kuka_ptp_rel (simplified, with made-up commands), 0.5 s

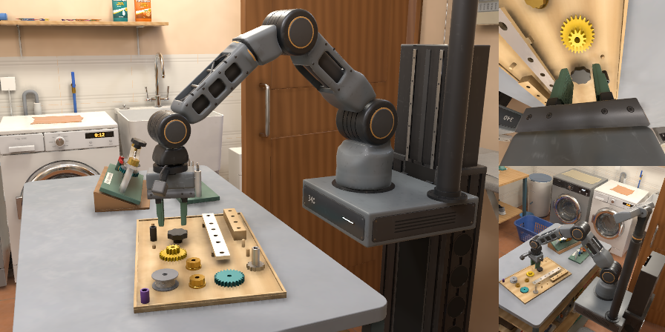R joints -7 42 88 -1 51 -68, 573 63 77, 0 -1 -100, 97 -25 0, 35. Torso joints 537. Base. Camera 804 1060 439, -36 -90 -24, -93 38 0

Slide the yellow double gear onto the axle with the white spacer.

PTP_REL {A1 -3.64, A2 4.79, A3 -4.59, A4 -0.08, A5 -0.42, A6 4.22}
